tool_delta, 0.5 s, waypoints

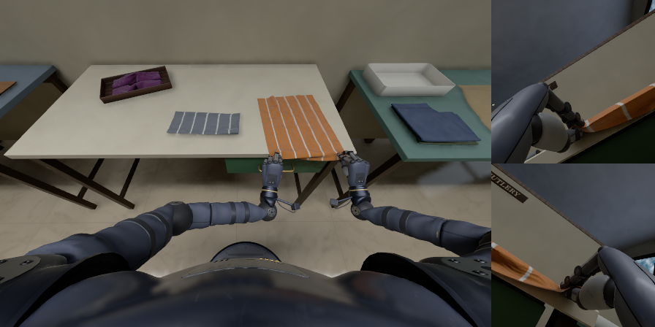R 400 557 396, -6 30 95, -1 -95 30, 0, tips 14 43 125, 26 47 125, 6 51 126, -10 41 57, -22 41 52. L 131 556 388, 17 28 94, -4 96 -28, 0, tips 13 -37 124, 23 -47 125, 7 -50 125, -10 -41 57, -21 -41 52. Base. Head 0 57. Camera 1403, 0 84 54, 100 0 0

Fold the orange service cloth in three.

R500534499530508503500t504529485i494488495m499485491r499502498l500500500 L496466503469501493500t505470487i496513494m498513492r499499499l500499499 B500500500
